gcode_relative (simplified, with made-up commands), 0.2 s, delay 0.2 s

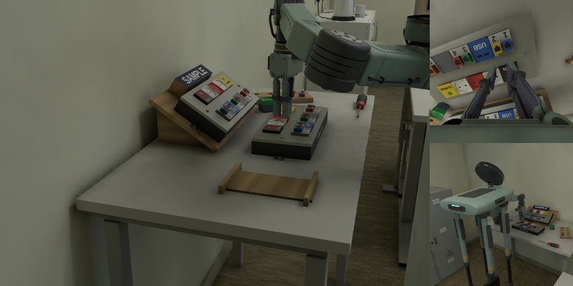R 556 -64 101, 0 1 -100, 44 90 1, 20. Base. Camera 495 1167 464, 18 -92 -35, -98 -19 -1

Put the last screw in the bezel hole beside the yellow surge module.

G91 G1 X-3.9 Y-55.0 Z5.6 A-0.1 B0.1 C16.0 S20.5
